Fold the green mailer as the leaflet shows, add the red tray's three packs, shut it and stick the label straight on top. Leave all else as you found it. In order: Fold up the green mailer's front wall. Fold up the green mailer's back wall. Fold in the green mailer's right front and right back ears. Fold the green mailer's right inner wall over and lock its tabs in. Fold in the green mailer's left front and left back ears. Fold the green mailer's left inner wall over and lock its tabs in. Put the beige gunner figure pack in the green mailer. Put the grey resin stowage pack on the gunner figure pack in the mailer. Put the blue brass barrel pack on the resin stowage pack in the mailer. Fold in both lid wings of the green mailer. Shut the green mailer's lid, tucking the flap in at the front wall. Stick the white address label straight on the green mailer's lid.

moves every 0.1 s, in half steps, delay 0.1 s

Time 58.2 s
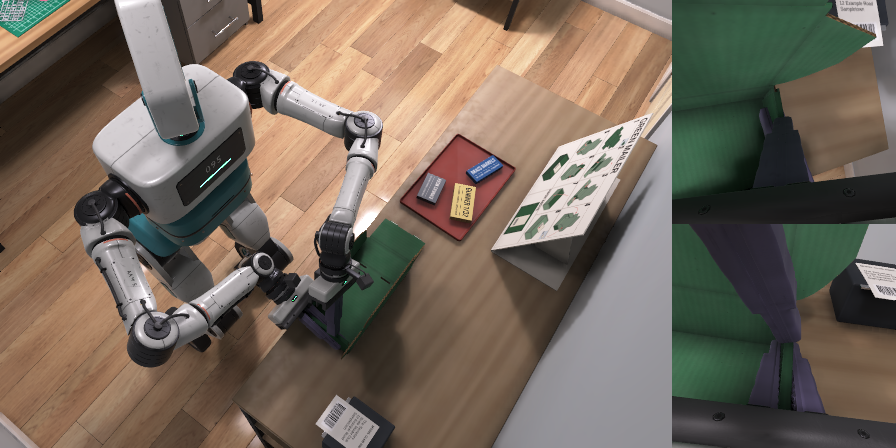C562 R513834348572547449441501419009e422770329 L508821351500590456442464427000e525768453

hold
hold
hold
hold
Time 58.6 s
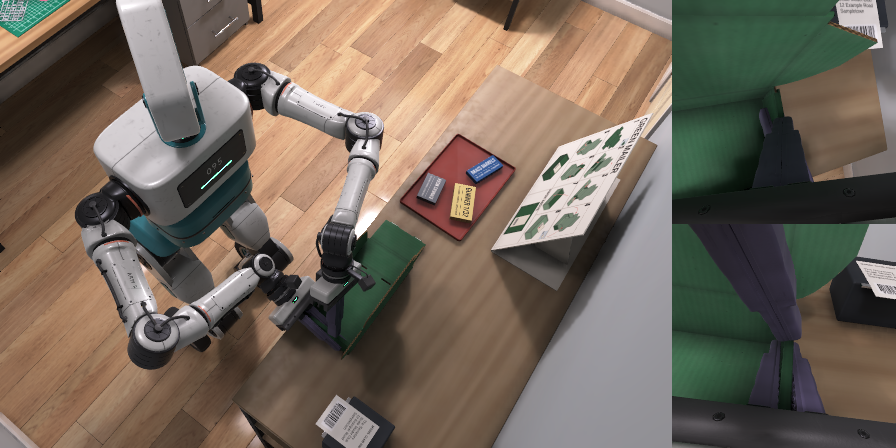C562 R513834347571548449441501419009e422770329 L509820350499590456442464427000e525768453

R501502498498500499508 L497522500503500500500
L499538502506500499500
L497552503
L496564505507500501500
L496566505510502500500
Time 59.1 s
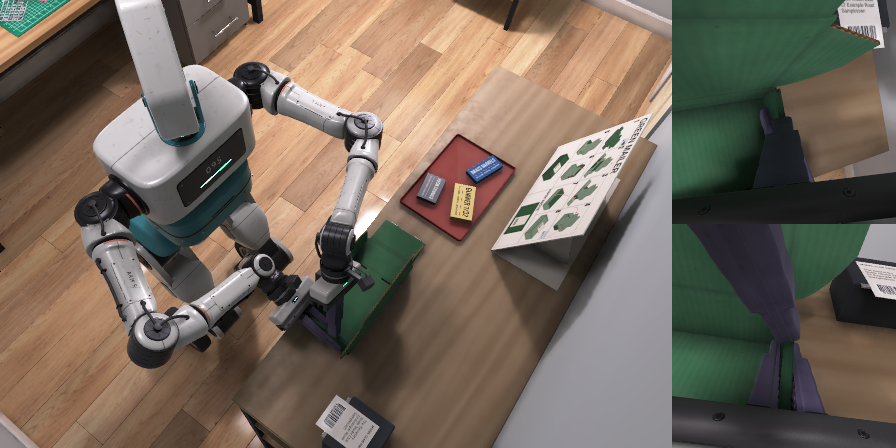C562 R513834347571548449441501419010e422770329 L509821351500590456442464427000e525769453

hold
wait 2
L496566505510500500500
hold
hold
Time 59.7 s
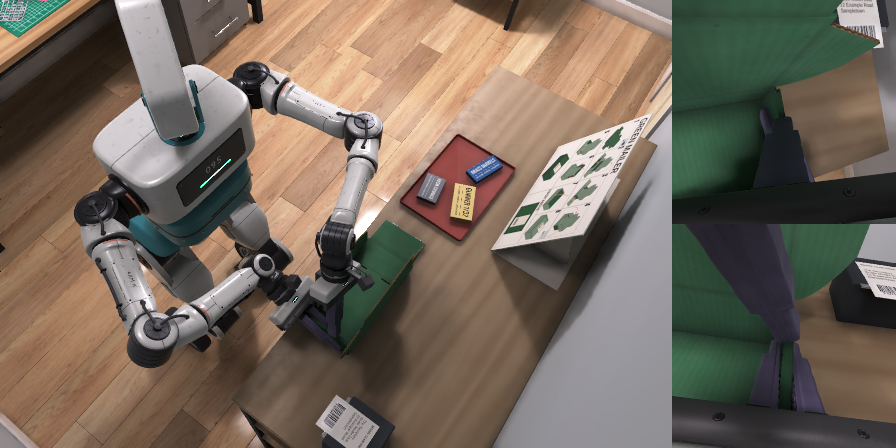C562 R513834347571548449441501419009e422770329 L509821351500590456442464427000e525769453

L496570505
L496572505
R504506495502500501500 L504506495502500501500
hold
L502506494
L500506500501500498500
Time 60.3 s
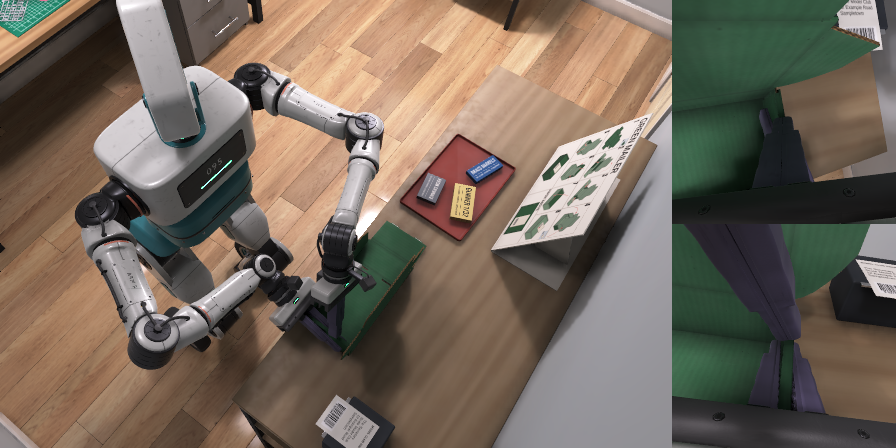C562 R513835347571549449441501419010e422770329 L509821350499590456442463427000e525769453

hold
R500502500498500499490 L500506500500500500540
L496484517504498501540
L491454539510496503540
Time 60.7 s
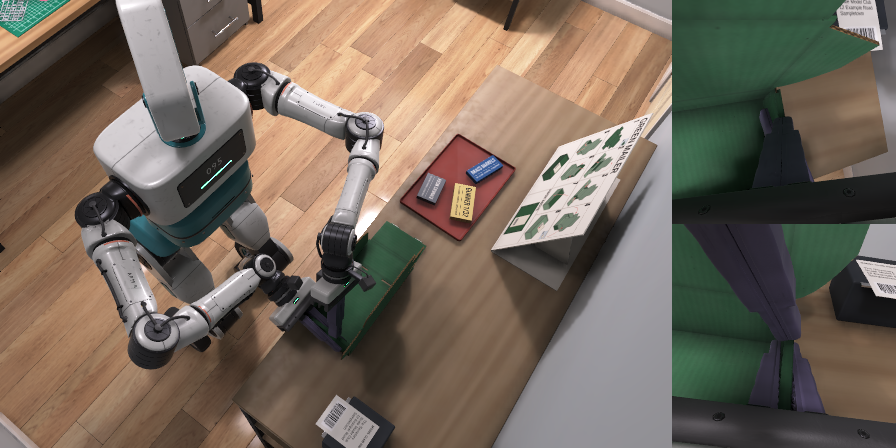C562 R513835347571549449441501419009e422770329 L509821350499590456442464427000e525769453

L502448548509480508540
L518474548509458515540
R501502498 L528494545508444519540
L530500545508442519540
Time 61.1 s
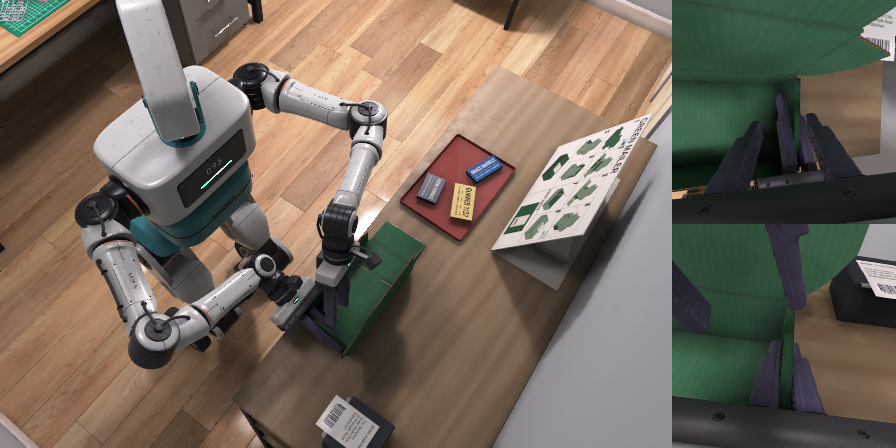C562 R513835347571549449441501419009e422770329 L511813361501593462463465414065e527763457

L530500545508442519540
L529500544508442519533
L530498542508440519500
L530498542508440519500
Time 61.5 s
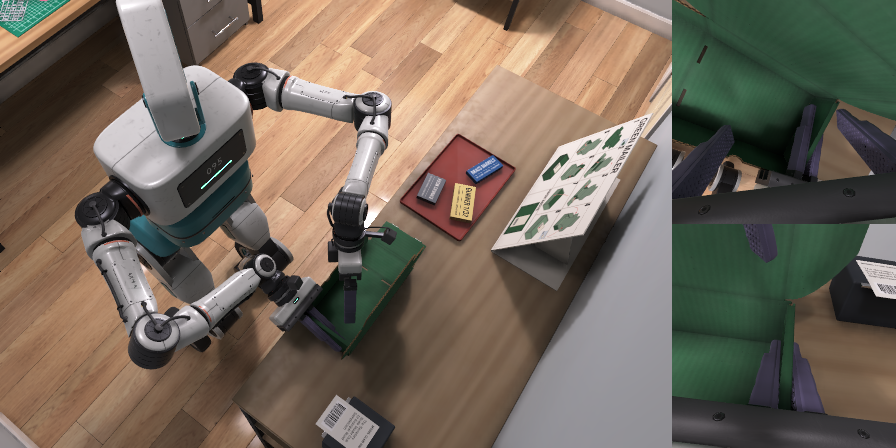C562 R513835347571549449441501419009e422770329 L518813370503595468509468406128e530762464

L529500544508442519500
L529500544508442519500
L529500544506442518500
L526500544506442518500
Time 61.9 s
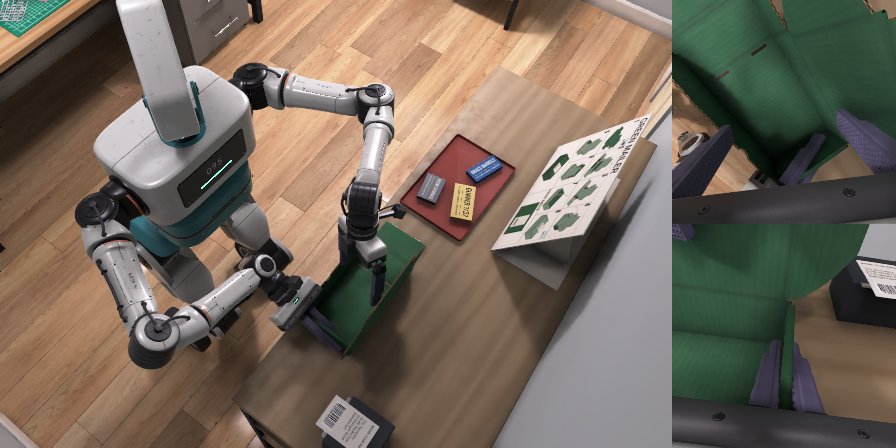C562 R513835347571549449441501419009e422770329 L524812380502597475554478419128e531762469

L526500544506444521500
L528502548505446522500
L529512557498458524500
L529522569487472528500
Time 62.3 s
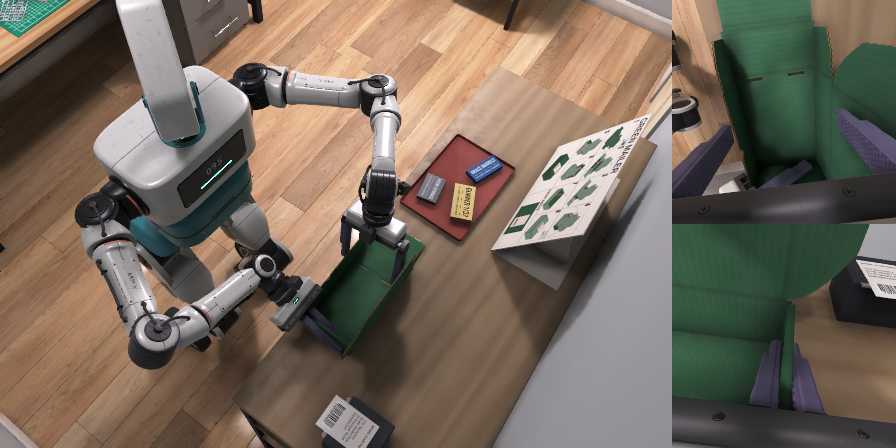C562 R513835347571549449441501419009e422770329 L530812390496597478585492447128e534762477

L530528578479484532500
L532532582476490532500
L526548570480488528500
L518568551486484517500e482536583
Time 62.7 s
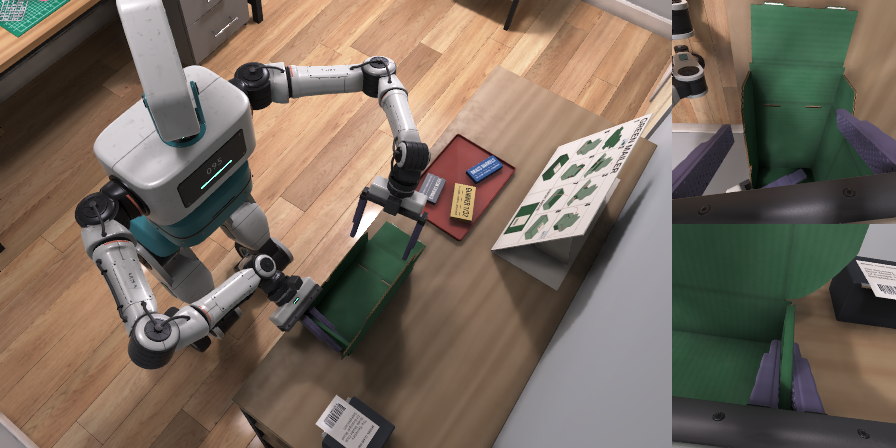C562 R513835347571549449441501419009e422770329 L537821409476589460592507460128e534775507

L520572523492486509500e487522548
L528562500497488503500e497520507
L543540478500492500500e506516474
L553516463
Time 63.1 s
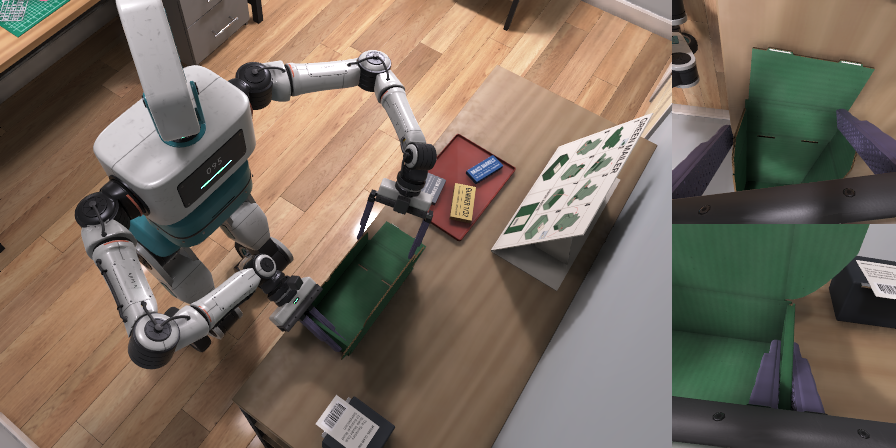C562 R513835347571549448441501419009e422770329 L542833411476586455594510468128e532779513

L536500462498510493500
L505490468493524484500
L486488476491532480500
L479488475489534481500
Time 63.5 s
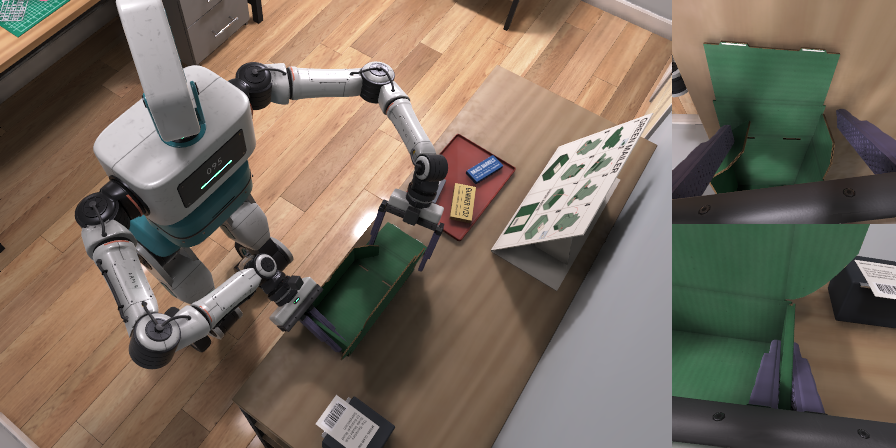C562 R513835346570549448440501420009e422770329 L547833404477586455590502457128e534780504

L485492483493524487500
L493496492
hold
hold
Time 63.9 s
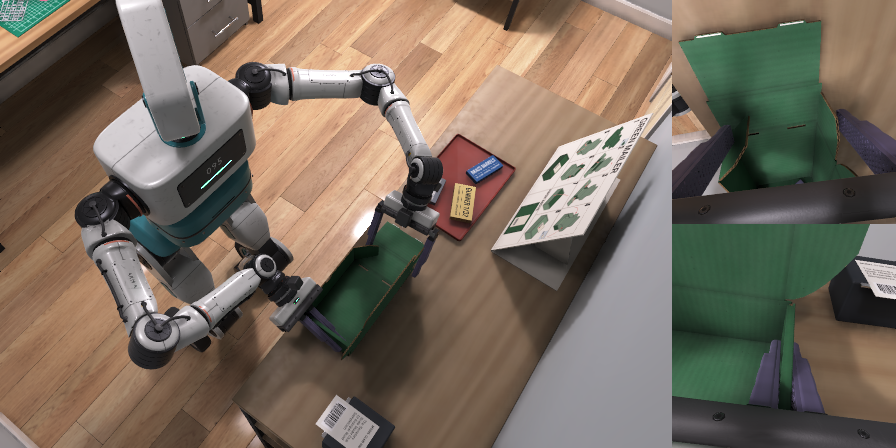C562 R513835346571549448441501420009e422770329 L545831401477586455583493444128e535780502

L484500500498500496472
L472498500495502491500
L466498485495502493500
L462498467497500497500
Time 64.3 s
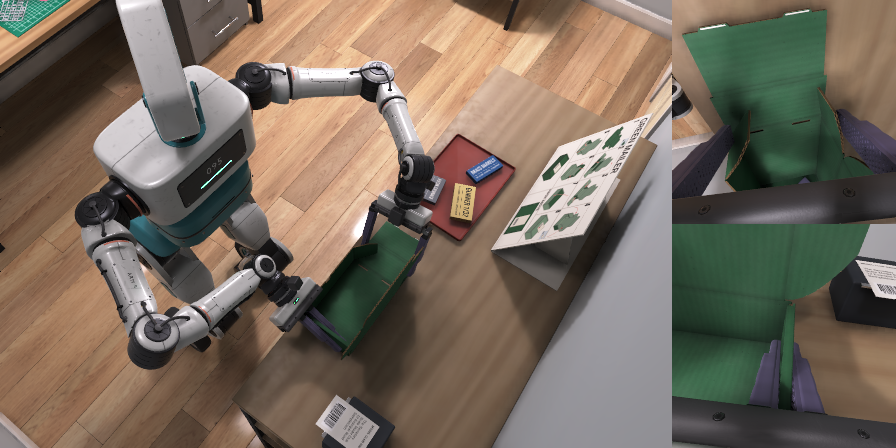C562 R513835346571549449441501419009e422770329 L540831401481586453582488444124e534780504

L458496451
L459496446
L464496440
R505502509 L464498440
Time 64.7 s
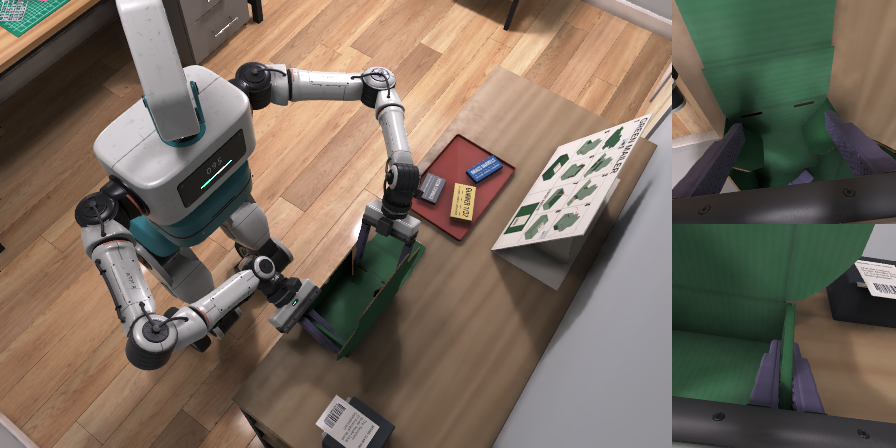C562 R513835346570549448440501420009e421770329 L534830392482586453582487444100e535780499

L475500467
L479500494
L487502503
hold
